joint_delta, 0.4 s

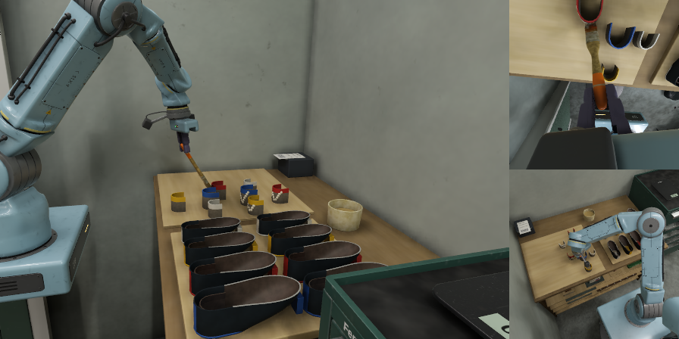R joints 19 34 66 115 -63 65 33, 456 207 184, 11 -2 -99, 34 -94 6, 16. Torso joints 468. Camera 357 -820 416, 29 92 -28, 96 -29 3

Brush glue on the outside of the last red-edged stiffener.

R560522518522448478258484
